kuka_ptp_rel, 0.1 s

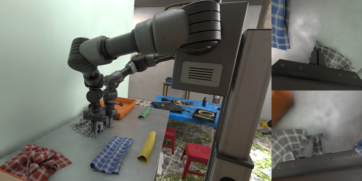R joints 75 -4 -122 58 -56 3 84, 541 -48 14, 0 0 -100, -96 29 0, 27. L joints 78 6 -118 71 -58 -3 81, 534 98 38, 1 -1 -100, 97 23 0, 2. Torso joints 835. Base. Camera 34 686 452, 40 -89 -21, -90 -43 8

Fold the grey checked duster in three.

R: PTP_REL {A1 -0.01, A2 -0.04, A3 -0.01, A4 -0.09, A5 -0.02, A6 0.02, A7 -0.01}
R: GRIP(21.4)
L: GRIP(0.0)
